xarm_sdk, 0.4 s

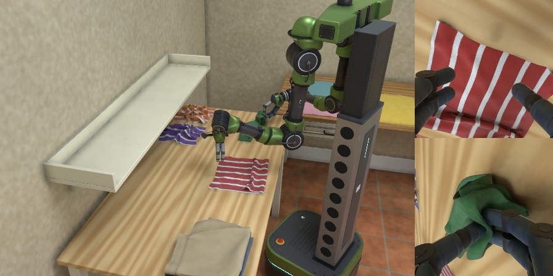R 501 -178 57, 37 59 -72, -38 -61 -70, 0, tips 0 -6 142, 12 7 144, -12 7 145. L 365 427 131, 0 1 -100, 70 -71 -1, 60, tips 0 39 145, 12 -38 147, -12 -38 147. Base. Camera -659 1669 1182, 57 -64 -51, -76 -65 -2
right.set_servo_cartesian([501.3, -178.1, 57.1, -135.7, -0.1, -31.9])
right.set_gripper_position(0)
right.move_thumb(0.0, -6.2, 141.6)
right.move_index(11.5, 7.3, 144.4)
right.move_middle(-11.5, 7.5, 144.5)
left.set_servo_cartesian([365.1, 427.1, 131.2, -179.7, -0.2, 44.4])
left.set_gripper_position(404)
left.move_thumb(0.0, 38.7, 145.1)
left.move_index(11.5, -38.2, 146.5)
left.move_middle(-11.5, -38.4, 146.7)
base.move(0.0, 0.0, 0.0)

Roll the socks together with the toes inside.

right.set_servo_cartesian([505.0, -172.9, 63.3, -120.3, -0.5, -32.1])
right.move_thumb(0.0, 9.6, 132.8)
right.move_index(11.5, -6.2, 138.3)
right.move_middle(-11.5, -5.7, 138.4)
left.set_servo_cartesian([365.3, 427.3, 131.0, -179.7, -0.1, 44.4])
left.set_gripper_position(406)
left.move_thumb(0.0, 38.6, 145.1)
left.move_index(11.5, -38.8, 146.5)
left.move_middle(-11.5, -38.2, 147.4)
base.move(0.1, -0.1, 0.0)
